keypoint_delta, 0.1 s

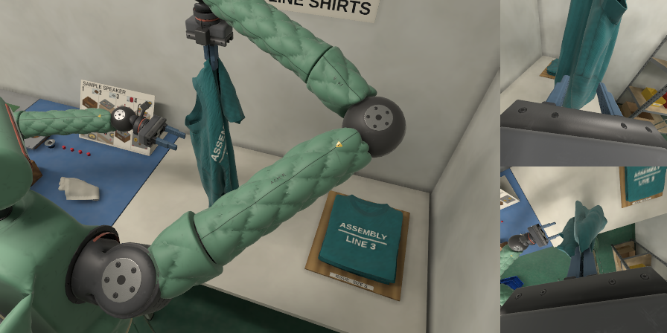R -103 517 890, 0 100 0, 91 0 -42, 3. L -248 840 945, 92 19 -34, -34 0 -94, 52. Base. Camera 2059, 0 72 70, 100 0 0

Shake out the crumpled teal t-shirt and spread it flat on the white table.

R500499499504501499495500503 L525506491500499500500499500 B500500500
